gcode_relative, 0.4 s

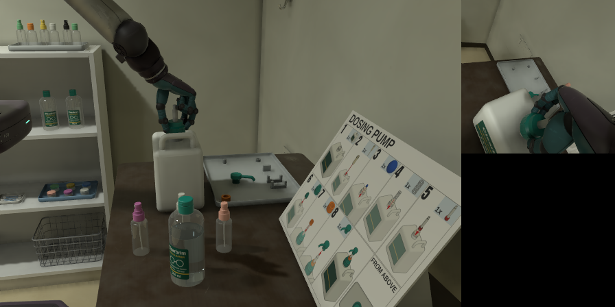R 542 20 197, 3 -7 -100, 81 58 -1, 39, tips 9 12 124, 24 66 126, 6 67 126, -10 43 56, -22 42 51. Base. Camera 597 -959 475, 7 94 -34, 100 -8 1

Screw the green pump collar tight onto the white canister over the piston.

G91 G1 X0.2 Y-1.2 Z-1.3 A0.9 B-1.3 C-19.3 S24.4
M100 (thumb) 2.4 -1.0 0.9
M100 (middle) 0.5 -1.1 -0.4
